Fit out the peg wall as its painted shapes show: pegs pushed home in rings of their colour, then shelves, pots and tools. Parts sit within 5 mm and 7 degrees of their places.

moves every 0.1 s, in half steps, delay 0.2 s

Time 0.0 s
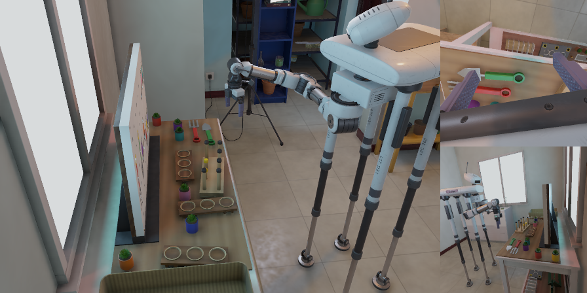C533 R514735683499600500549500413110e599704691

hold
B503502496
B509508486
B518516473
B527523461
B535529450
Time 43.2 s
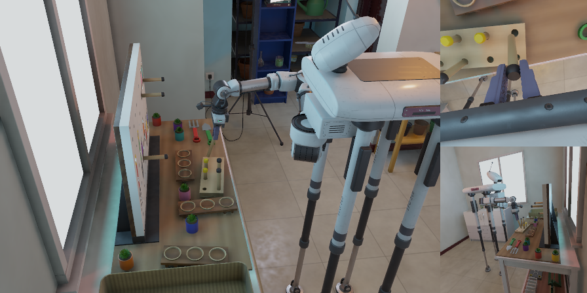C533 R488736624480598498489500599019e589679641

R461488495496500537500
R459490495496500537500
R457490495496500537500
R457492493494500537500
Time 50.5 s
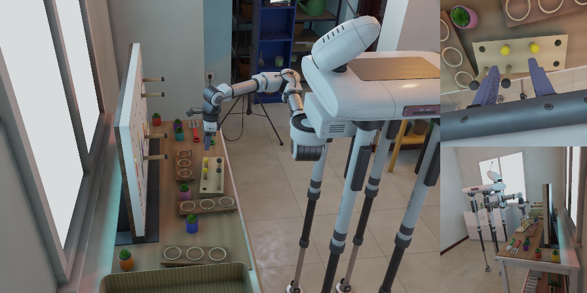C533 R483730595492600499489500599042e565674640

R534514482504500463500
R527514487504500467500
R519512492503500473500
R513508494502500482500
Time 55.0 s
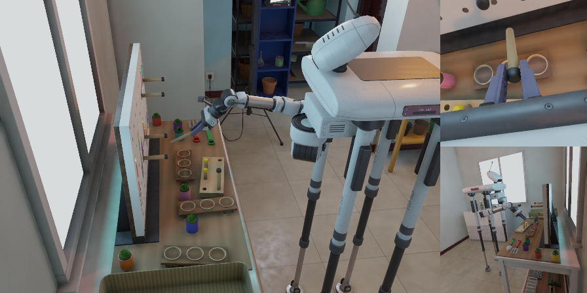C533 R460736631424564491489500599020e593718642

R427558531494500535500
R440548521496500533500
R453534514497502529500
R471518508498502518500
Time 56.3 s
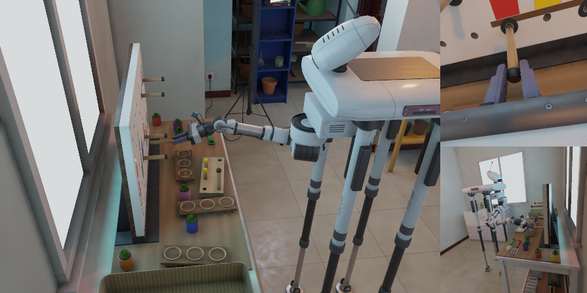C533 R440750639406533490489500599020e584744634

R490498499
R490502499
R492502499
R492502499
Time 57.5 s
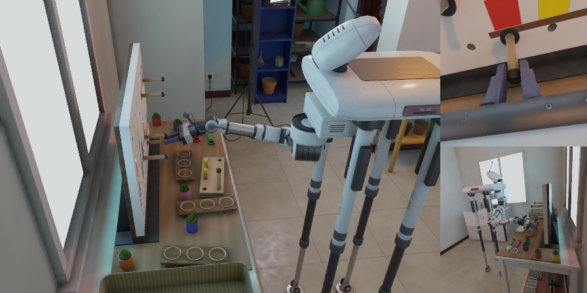C533 R430750638406533490489500599020e574743636

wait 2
R494502497500500502523
R500502498
hold
R500500498
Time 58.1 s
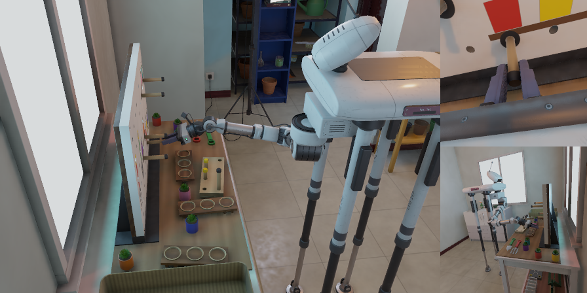C533 R429750638406533490490500599019e574743635

hold
R500500500
hold
hold
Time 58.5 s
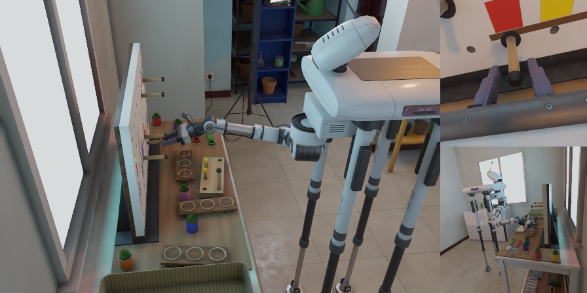C533 R429750637406532490489500599042e573743635

hold
R510498501
R525496503500500498500
R541494503501500492500
R554490500500500486500
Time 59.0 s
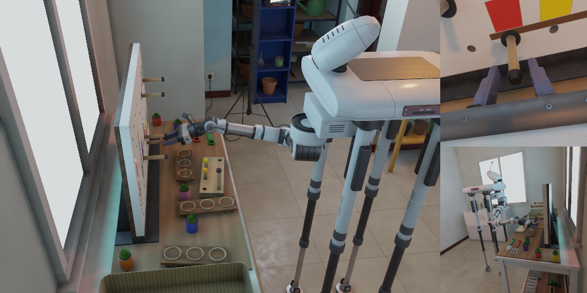C533 R432749638406533490490500599042e576743635

R563482488501500476500
R568474476504498467500
R568470466506498465500
R567468458504500463500
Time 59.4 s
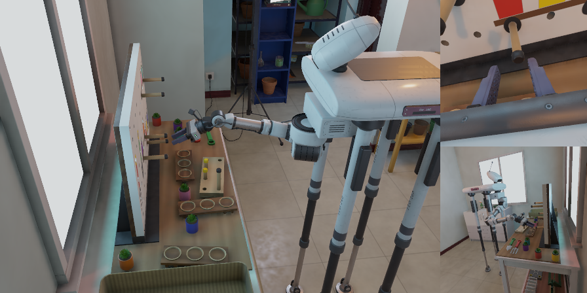C533 R445746635413548491489500599042e584735639

R565466452503500461500
R560466446504500463500
R556468443504500463500
R553468439503500461500
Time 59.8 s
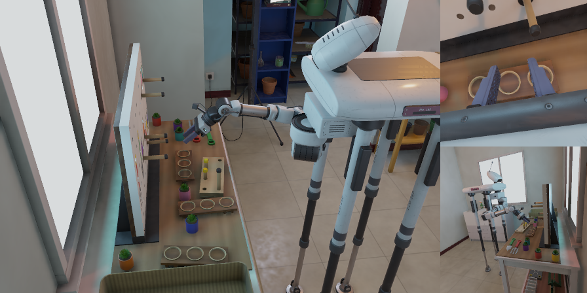C533 R461738624431572493490500599042e588717643

R549470438503498461500
R547474436504498463500
R542478432504500463500
R540482433504500463500
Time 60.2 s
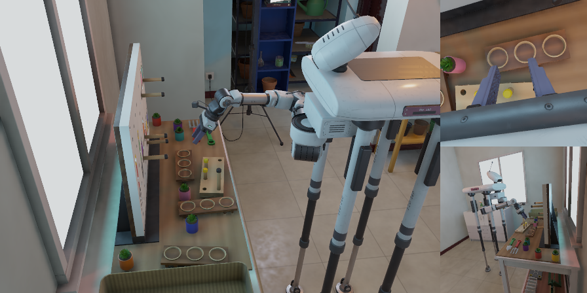C533 R470733612450587495489500599042e582699645

R538488433504500463500
R538490433504500463500
R536494433504500463500
R534500431504500463500
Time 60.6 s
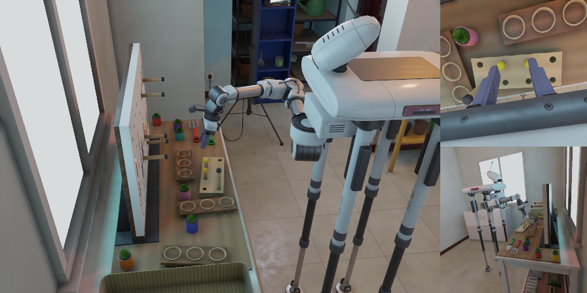C533 R479730597476597498489500599042e570685643

R534506433504498463500
R535510437504498463500
R533512442504500463500
R530516446504500463500
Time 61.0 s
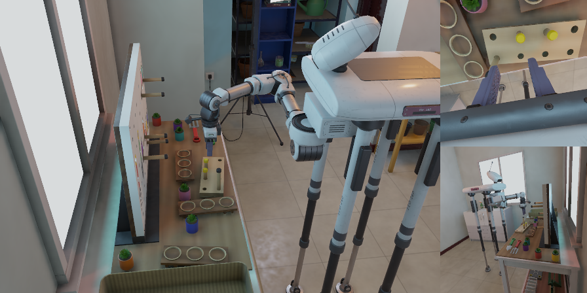C533 R486731583503600500489500599042e555676639

R525516457504500467500
R520514469503500473500
R514508484502500482500
R507506493501500488500
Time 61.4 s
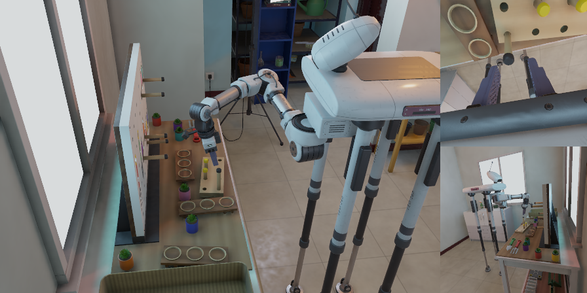C533 R492734573527596503489500599042e541674633

hold
hold
hold
R502510500
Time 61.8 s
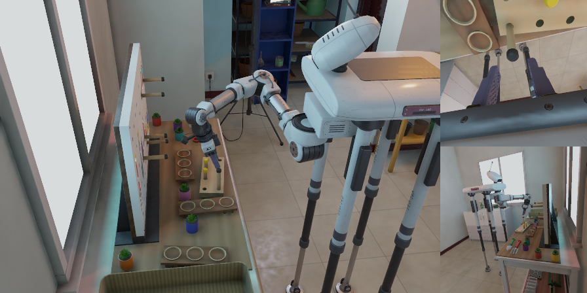C533 R493735572532595504489500599042e539674632

R504522500
R506540501
R508552501
R508544501
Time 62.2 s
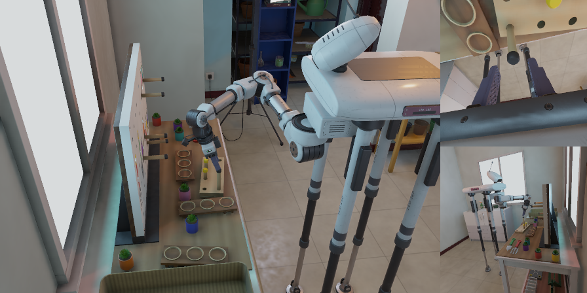C533 R494739573532595504489500599042e539676633

R506530501500500500460
R502516500500500500460
R500508500500500500460
R500502500
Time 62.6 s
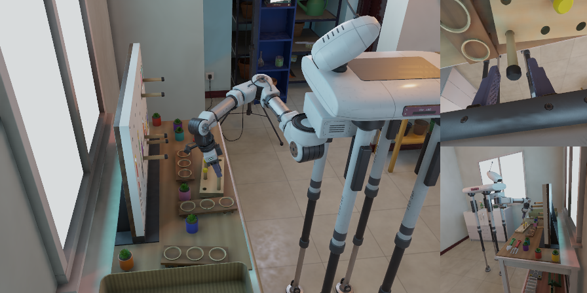C533 R495747573532595504489500599042e539680634

R502500500500500500470
hold
hold
hold
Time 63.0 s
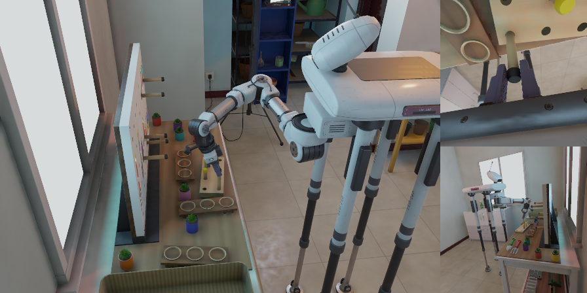C533 R495747573532595504489500599020e539680634

hold
R500488500
R500474502
R501456512
R501444528500500502500
R500440554499500512500
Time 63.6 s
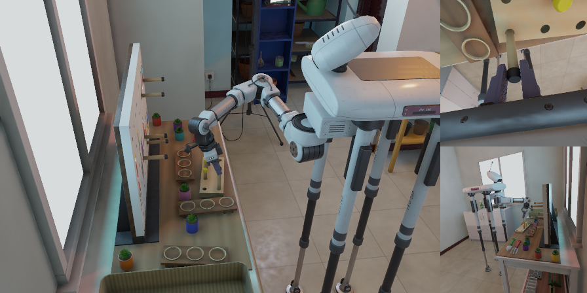C533 R495743573532595504489500599020e540677634

R497444577497500523500
R493450590495500529500
R485456592496500533500
R477464593496500535500
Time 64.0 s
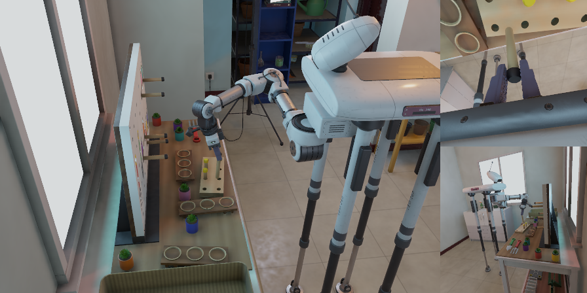C533 R495731586521598502489500599020e558674639

R473470596496500535500
R469476596496500535500
R465482595496500537500
R461490593496500537500
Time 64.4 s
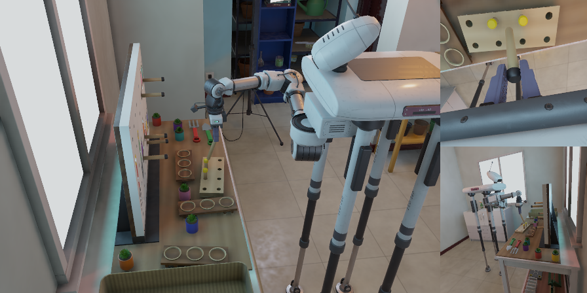C533 R490723607495600499489501599020e576680642

R455496594496502537500
R450504591496502537500
R448512589496500537500
R444520587496500537500
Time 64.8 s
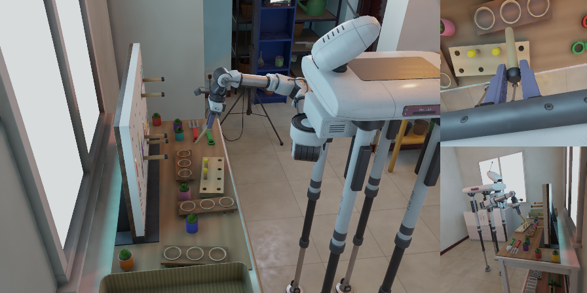C533 R481721628468595496489501599020e586692644

R442526586496500537500
R439532582498500534500
R437536578498500534500
R436542572496500535500
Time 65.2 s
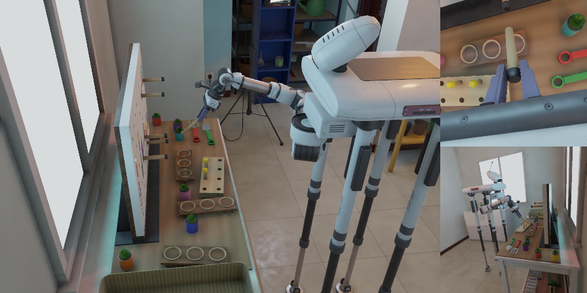C533 R468726649441581493489500599020e586708644

R436546568496500535500
R433550564496502535500
R433552560496502533500
R432556555496500533500
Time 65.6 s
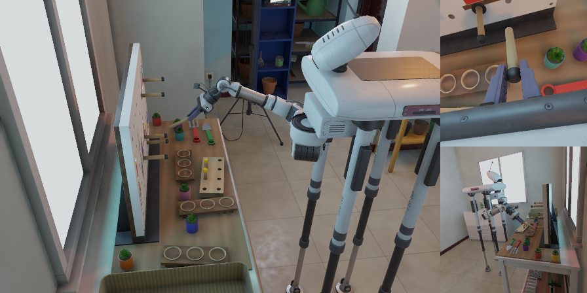C533 R454736665423563491489500599020e581724642

R434556550496500535500
R444548539496500533500
R457534525497500529500
R471520512498500520500
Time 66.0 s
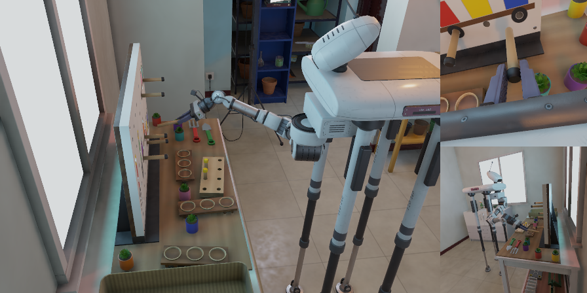C533 R442746676411545490489500599020e570739637

R484510504497500512500
R494502501
hold
hold
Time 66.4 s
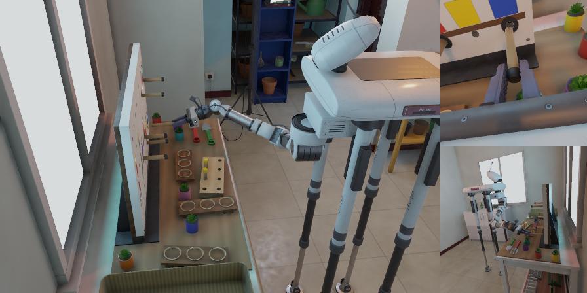C533 R437750679406533490489500599020e566744634

hold
R494500501
R488498499
R486498500
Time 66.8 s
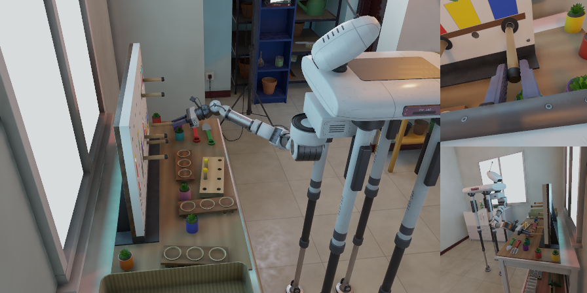C533 R437750679406533489489500599020e565744634

R488498501500502500500
R490500501
R492502499
R492502499
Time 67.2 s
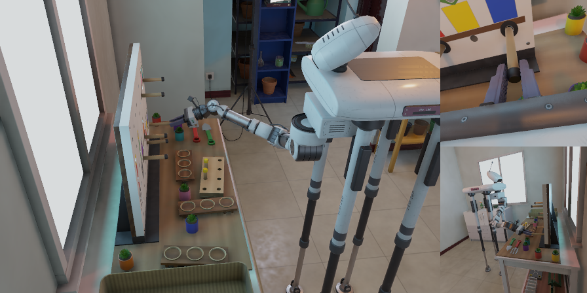C533 R434750679406533490490500599020e563743635

R490502499
R488502497
R483500496
R471500493
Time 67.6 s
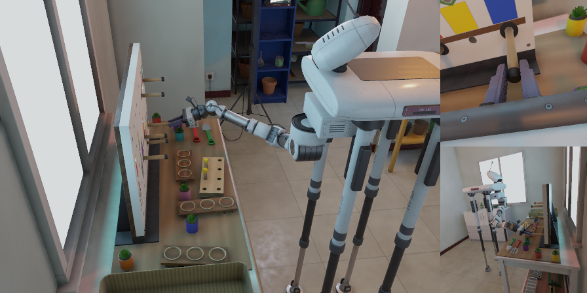C533 R432750679406533490489500599020e561742634

R459502493
R455502491
R459502491
R471502491
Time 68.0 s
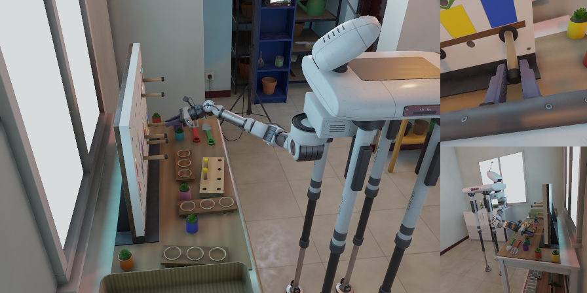C533 R427750678406533490489500599020e556741634

hold
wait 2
R493500495500500500523
R499500494
R500500496
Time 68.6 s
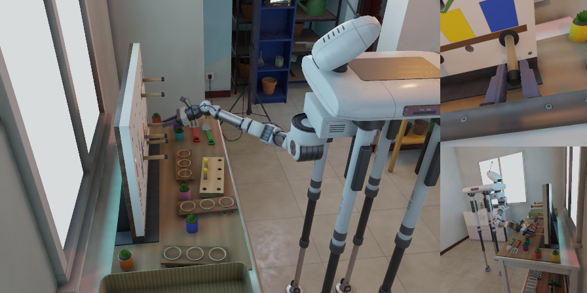C533 R425750678406533490490500599019e555740634

hold
hold
hold
R502500500
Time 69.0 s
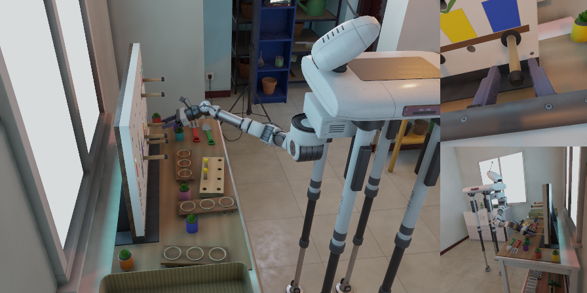C533 R425750677406533490489500599042e555740634

hold
hold
hold
R510498501
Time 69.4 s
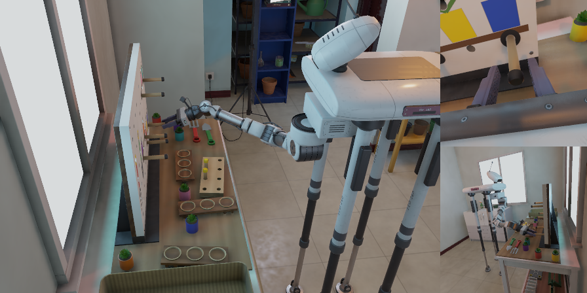C533 R425750677406533490490500599042e555740634

R522496501
R540494501501500494500
R554488498503500488500
R562478482503500477500
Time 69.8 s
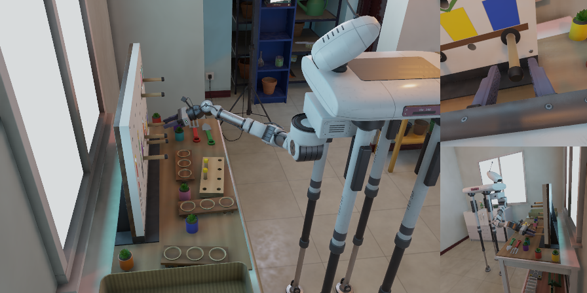C533 R429750677406534490490500599042e560741635

R564476464502500468500
R562472450504498463500
R560474442504498463500
R555476435504500463500
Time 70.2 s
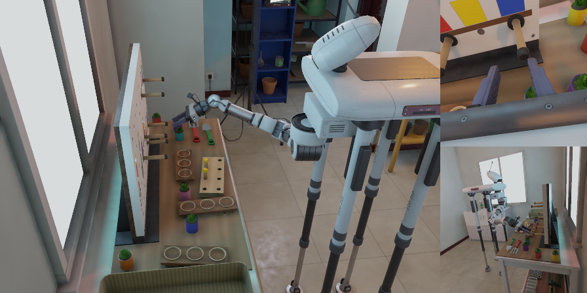C533 R442745672414551491490500599042e573732640

R552478431504500463500
R548480428504500463500
R543484424504498463500
R539488423504498463500
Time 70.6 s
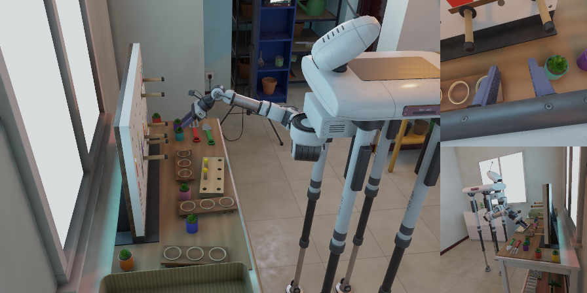C533 R454740658431572493490500599042e580718644

R537492423504500463500
R537498423504500463500
R535502423504498463500
R535508423504498463500
